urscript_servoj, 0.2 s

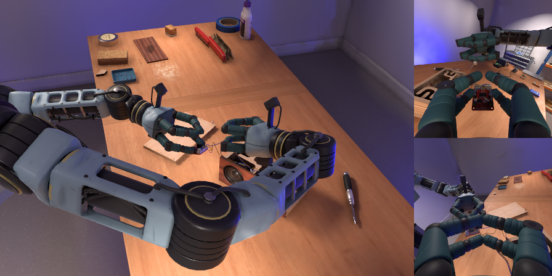R joints 17 82 -26 75 -19 85 -173, 448 -388 217, 23 94 -24, 91 -30 -29, 0, tips 19 -6 109, 19 7 109, -19 7 109, -19 -7 110. L joints 46 -13 -63 60 -67 36 -154, 421 -325 184, -8 -99 -7, -97 6 23, 4, tips 19 11 129, 19 -9 129, -19 -23 132, -19 22 132. Torso joints 736. Camera -202 -676 779, 68 35 -64, 47 -88 2
servoj([0.2914, 1.4268, -0.4534, 1.3059, -0.3287, 1.4914, -3.0164]) # right
rq_move(255) # right
set_thumb([0.019, -0.006, 0.109]) # right
set_index([0.019, 0.007, 0.109]) # right
set_middle([-0.019, 0.007, 0.109]) # right
set_ring([-0.019, -0.007, 0.110]) # right
servoj([0.8078, -0.2233, -1.0927, 1.0475, -1.1725, 0.6254, -2.6953]) # left
rq_move(246) # left
set_thumb([0.019, 0.011, 0.129]) # left
set_index([0.019, -0.009, 0.129]) # left
set_middle([-0.019, -0.023, 0.132]) # left
set_ring([-0.019, 0.022, 0.132]) # left
set_torso([0.736])

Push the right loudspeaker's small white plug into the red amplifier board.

servoj([0.3041, 1.2441, -0.3470, 1.2112, -0.4011, 1.6679, -3.0265]) # right
set_thumb([0.019, -0.005, 0.108]) # right
set_index([0.019, 0.005, 0.108]) # right
set_middle([-0.019, 0.004, 0.108]) # right
set_ring([-0.019, -0.004, 0.108]) # right
servoj([0.8077, -0.2241, -1.0917, 1.0456, -1.1715, 0.6269, -2.6971]) # left
set_index([0.019, -0.010, 0.129]) # left
set_middle([-0.019, -0.009, 0.128]) # left
set_ring([-0.019, 0.008, 0.128]) # left
